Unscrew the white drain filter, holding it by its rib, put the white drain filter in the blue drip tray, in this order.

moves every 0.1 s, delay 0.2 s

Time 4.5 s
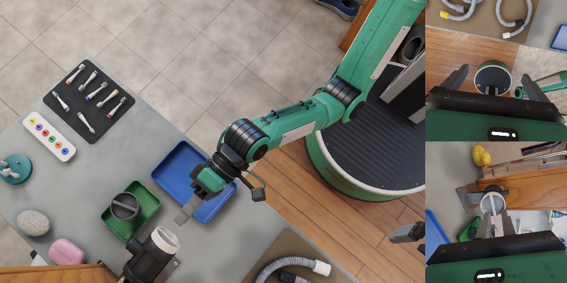C573 R483704265439534428478406474022e584733350 L582654246500600500424500564110e668633238

hold
hold
hold
R501498502
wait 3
R497502497
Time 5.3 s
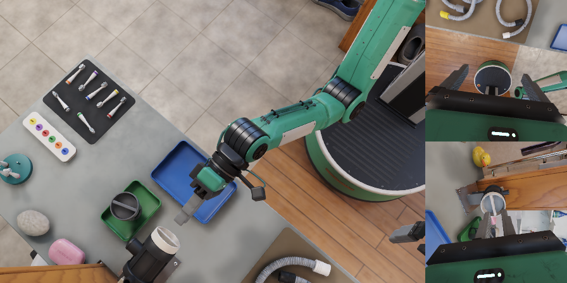C573 R483704266439534428478406474022e584732349 L582654246500600500424500564110e668633238

R493505492
R489510487500499500500
R487512484
R488510485
R490506488
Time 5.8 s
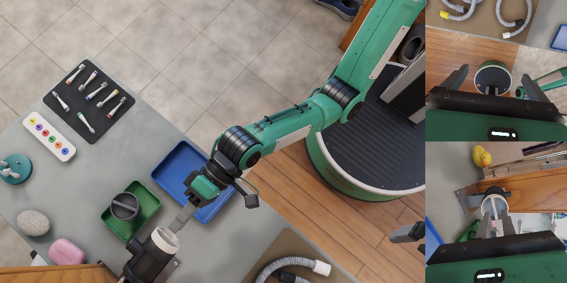C573 R479708260440534428478406474022e581730348 L582654246500600500424500564110e668633238

R493503492
R496500495
R499500498
hold
R501499501
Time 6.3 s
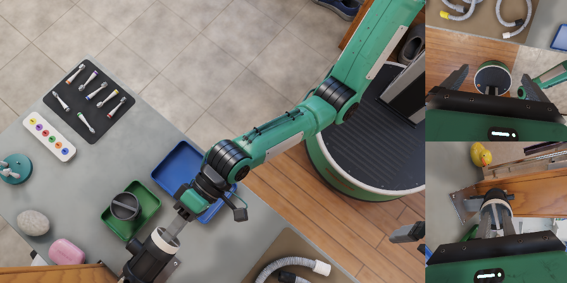C573 R475711255440534428478406474022e578727347 L582654246500600500424500564110e668633238

hold
R501499501500500501478
hold
R501499501500500500500
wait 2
R501499501503498504500
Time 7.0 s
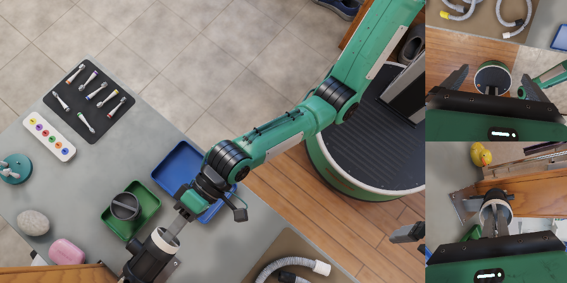C573 R475711255440534428479406474006e578727347 L582654246500600500424500564110e668633238

R501499501508496509500
R501498501516491519500
R501498501523487528500
R502498501529484534500
R502498500532482538500e462499536
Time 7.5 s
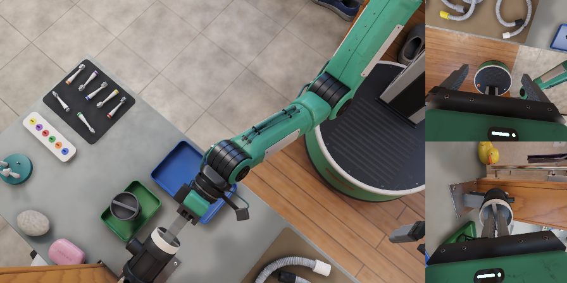C573 R475711256440534428499409458006e574728350 L582654246500600500424500564110e668633238

R502498500533482539500
R502497500533482539500
R503497500533482540500
R503498500533481540500
R503498500533481539500
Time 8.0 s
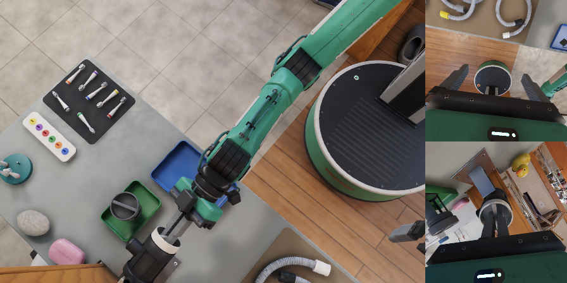C573 R475711256440535428566471431006e555727368 L582654246501600500424500564110e668633238

R504498499532481539500
R504498499532481539500
R504498499532481539500
R505498499532481539500
R505498499533481539500
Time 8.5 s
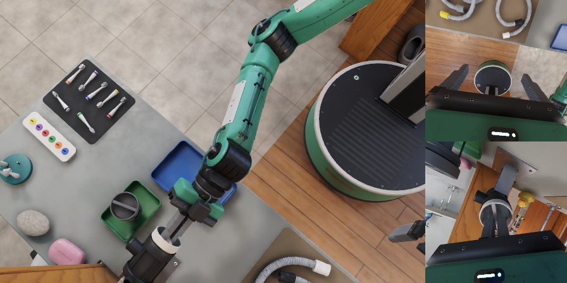C573 R475711256439535429568569476006e534712383 L582654246501600500424500564110e668633238

R505498499533480539500
R505498499533480538500
R506499499532481538500
R506499499533480539500
R506499499533480539500
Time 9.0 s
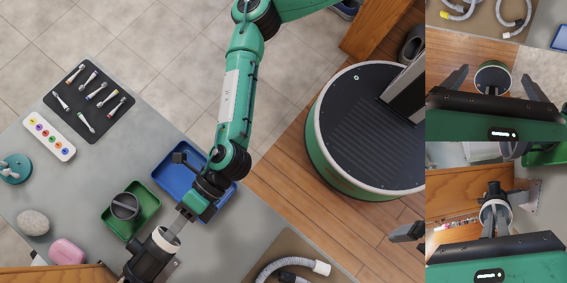C573 R474710257439534429508592538006e525698388 L582654246501600500424501564110e668633238

R506499499533481538500
R506499499533481538500e491465495
R507500499533480539500
R507500499533480539500
R507500499533480539500
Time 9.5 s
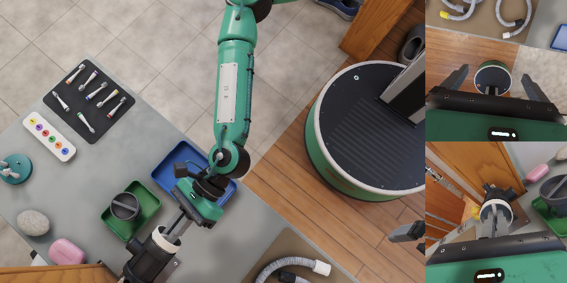C573 R474710257439534429437533570006e519680389 L582654246501600500424501564110e668633238

R507500499533480539500
R507500499532480538500
R508501499533480539500
R508501499533480539500
R508501499532480537500
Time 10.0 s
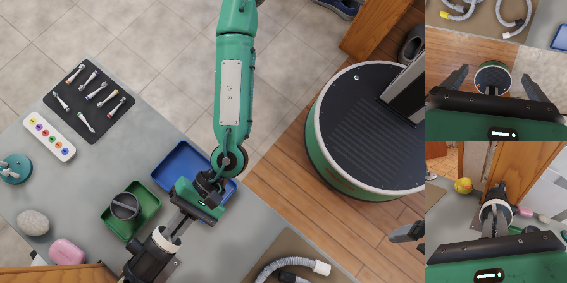C573 R474710257439534429427441535006e517662385 L582654246501600500424500564110e668633238

R508502499530481534500 L502499500
R508502499523486525500
R508502499514490515500
R507502499507494507500
hold
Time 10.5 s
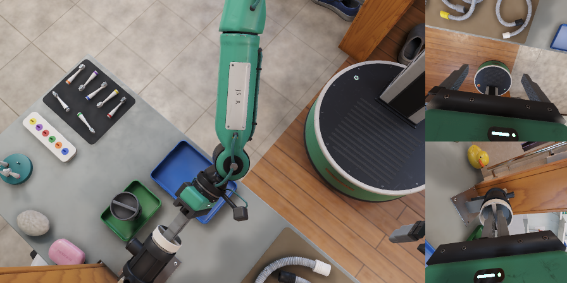C573 R474709257438533429474406479006e519647379 L582654246501600500424500564110e668633238

hold
R501499500500500500500
hold
hold
hold
R501499501500500500500
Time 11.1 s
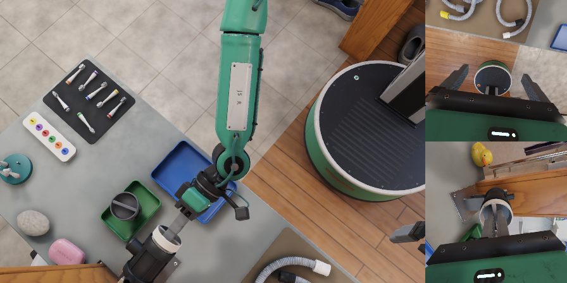C573 R474709257438533429479406474006e520645377 L583654246500600500424500564110e668633238

hold
hold
hold
R500499501499500500516
hold
hold
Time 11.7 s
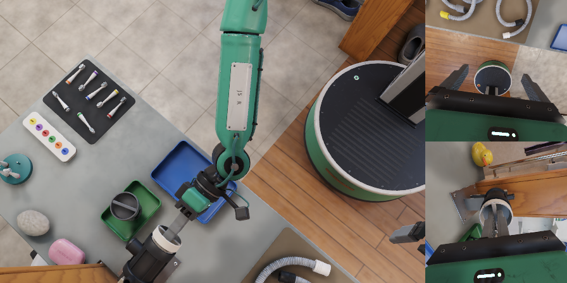C573 R474709257438533429480406474006e520645378 L582654246500600500424500564110e668633238

R503497498500500499500
R504497498 L502499500
R508497501500499499500
R514497505
R513496507496501496500
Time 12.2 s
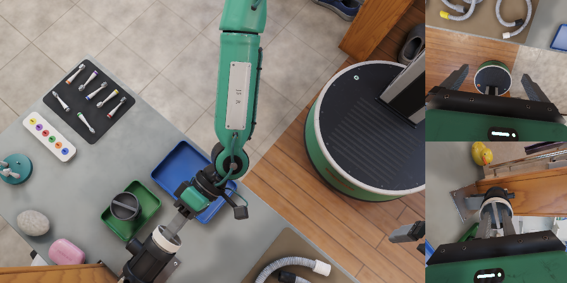C573 R474709258438534429479406474022e520645378 L582654246501600500424500564110e668633238

R508497505492504490500 L502499501
R503499502484509481500
R502498500474514471500
R501499501469517464500 L501500500
R500498501468518462500
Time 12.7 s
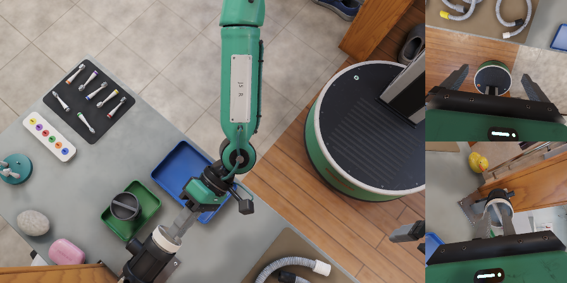C573 R479709260440534428451413500022e517651384 L582654246500600500424500564110e668633238

R501498501468518463500
R501498501468518463500
R501498500468518463500
R500498500468518463500
R501498500468518463500
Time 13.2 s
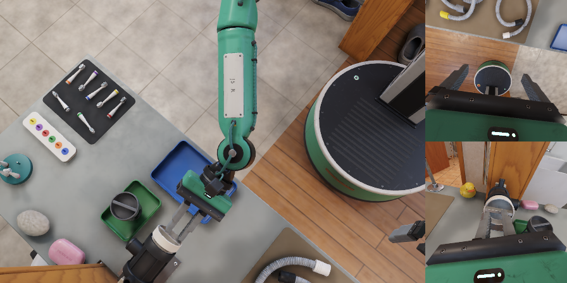C573 R478709260440534428420474554022e516665390 L582654246501600500424500564110e668633238

R501498500468518463500
R502498500468518463500e507530501
R501499500468518463500
R501498500468518463500
R501499500468518463500
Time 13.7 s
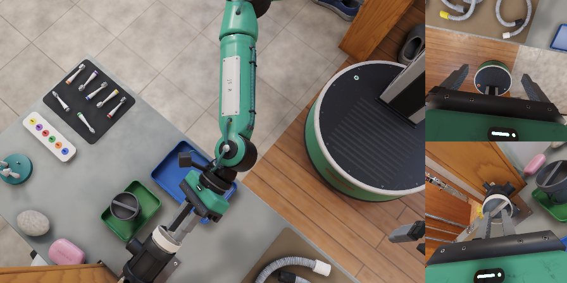C573 R478709260440534428457562566022e519682393 L582654246501600500424500564110e668633238

R501498500467518463500e512530495
R501498501468518463500
R501498500468518463500
R501499500468518463500
R501499500468518463500
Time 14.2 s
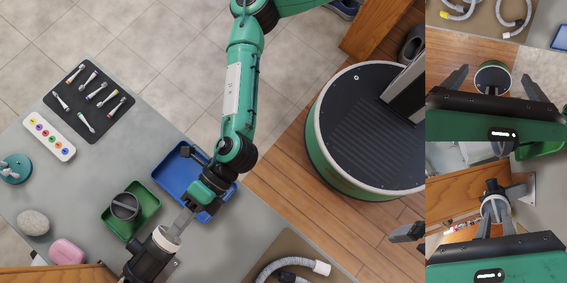C573 R478709260440534428533593517022e524698392 L582654246501600500424500564110e668633238

R501498501468518463500
R501498501468518463500
R501498500468518463500
R501498500468518463500
R501499500468518463500e531524476
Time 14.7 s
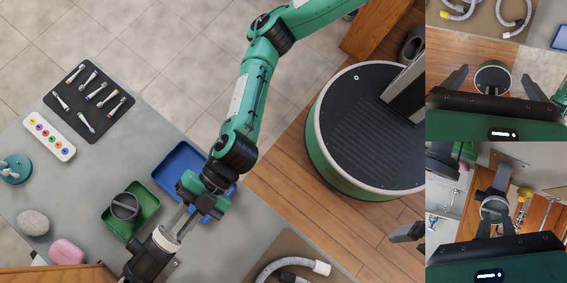C573 R478709260440534428579539453022e536716386 L582654246501600500424500564110e668633238

R501499501468518463500
R500499501468518463500
R500498501467518463500
R501498501467518463500
R501498501468518463500
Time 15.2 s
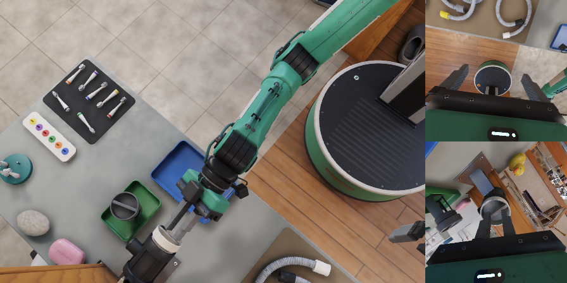C573 R478709260440534428553449432022e554729373 L582654246501600500424500564110e668633238

R501499500469518464500e536500463
R500499499473516470500
R498500498482511479500
R496501496490506488500
R495501494
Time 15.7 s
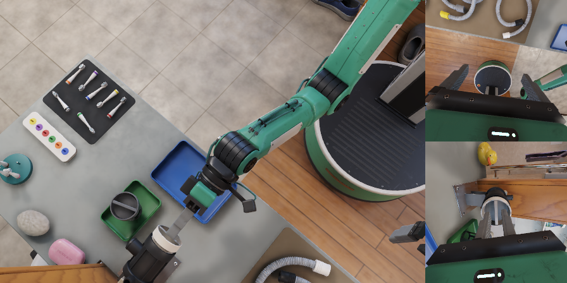C573 R478709259440534428486406468022e574732355 L582654246500600500424500564110e668633238

R495501495
R496500497
R498499498
hold
hold
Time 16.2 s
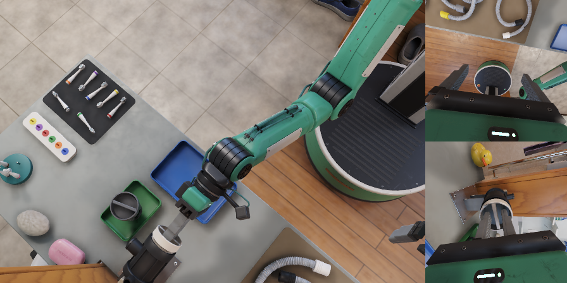C573 R476710256440534428478406474022e575729350 L582654246500600500424500564110e668633238

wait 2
R501499501499500500478
hold
R500499501500500500500
hold
R501499501501499502500
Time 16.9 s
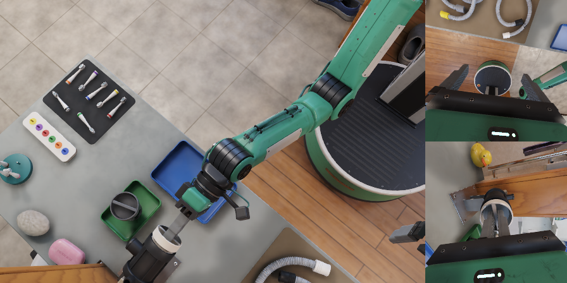C573 R476710256440534428478406474007e576729350 L582654246500600500424500564110e668633238

R501499501506497507500
R501498501513493514500 L501499501
R501498501522488525500
R501498501529484534500
R502497501532482538500e462496535
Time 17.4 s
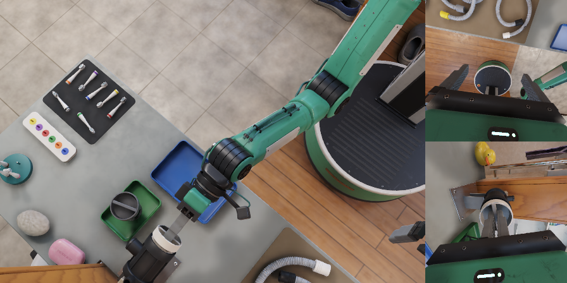C573 R476710256440535428496409460006e569730356 L582654246500600500424500564110e668633238

R502497500533482540500 L501499501
R502497500533482540500
R503497500533481540500
R503497500532481540500
R503497500532481540500
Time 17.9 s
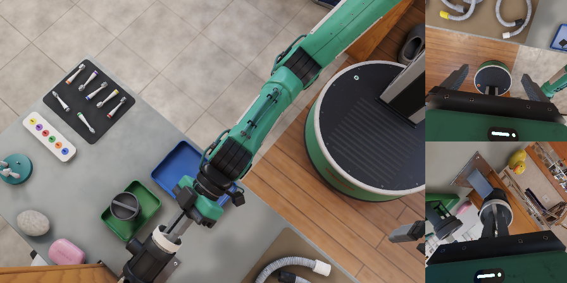C573 R476711257440535428560460430006e553727371 L582654246501600500424500564110e668633238

R504497499532481539500
R504497499532481540500
R505497499532481539500
R505498499532480539500
R505498499533480539500e478466511
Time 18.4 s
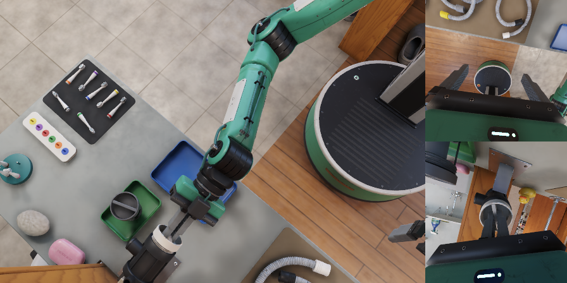C573 R475710257439535429573560467006e533710385 L582654246501600500424501564110e668633238

R505498499533480539500e480465508
R506498499533480539500e483467505
R506499499533480539500e486468503
R506499499533480539500
R506499499533480539500
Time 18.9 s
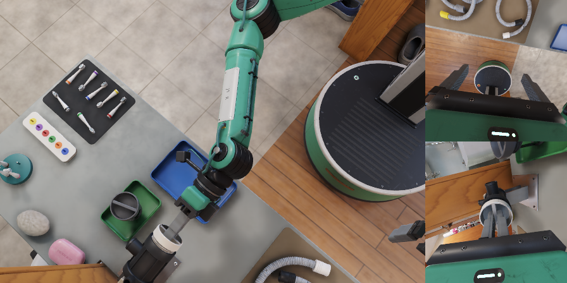C573 R475710258439534429518594530006e524695389 L582654246501600500424501564110e668633238

R507499499533480539500
R507500499533480538500
R507500499533480538500 L502499500
R507500499533480539500
R507501499533480539500
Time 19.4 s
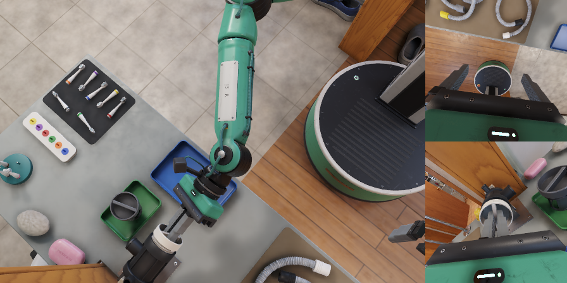C573 R475710258439534429443543570006e518678390 L582654246501600500424501564110e668633238

R507501499533480539500
R507501499533480539500
R508501499533480539500e501468486
R508502500533480539500e504466484
R508502500533480538500e506467481
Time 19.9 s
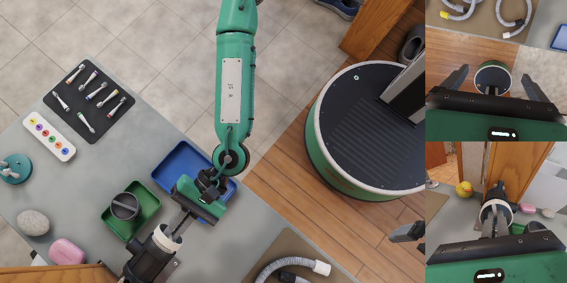C573 R475709258439534429424450542006e517661386 L582654246501600500424500564110e668633238

R508502500533480536500e507472481
R508502500530482533500e509473480
R507502500522486524500e508479484
R507502500514491515500e506488487
R506502500507495507500e503497491
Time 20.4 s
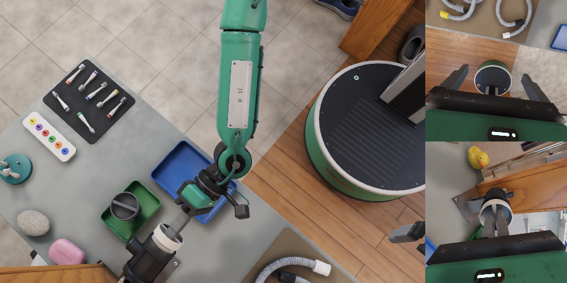C573 R475709258438533429476406477006e520643377 L582654246501600500424500564110e668633238

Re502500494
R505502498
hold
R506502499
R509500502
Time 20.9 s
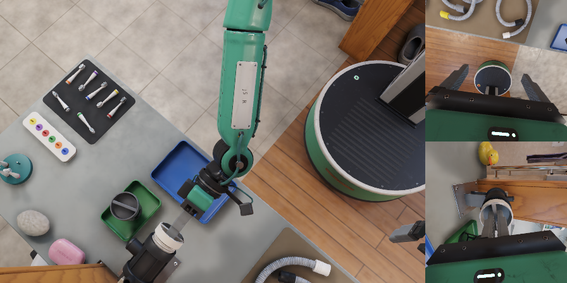C573 R476709258439532428493407464006e521639376 L582654246500600500424500564110e668633238

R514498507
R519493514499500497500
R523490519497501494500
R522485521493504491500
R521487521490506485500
